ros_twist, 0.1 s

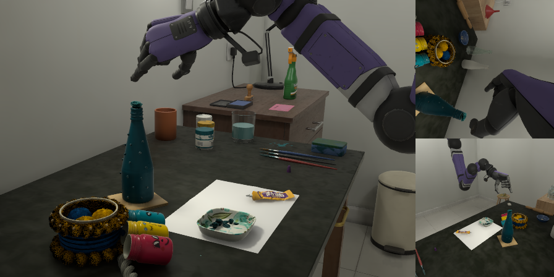R 530 -264 291, 38 -67 -64, 86 51 -2, 40, tips 15 7 122, 15 88 122, 6 36 87, -9 31 78, -18 32 70. Base. Camera 412 545 399, 3 -96 -27, -100 -4 3

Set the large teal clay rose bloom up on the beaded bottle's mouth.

finished: true
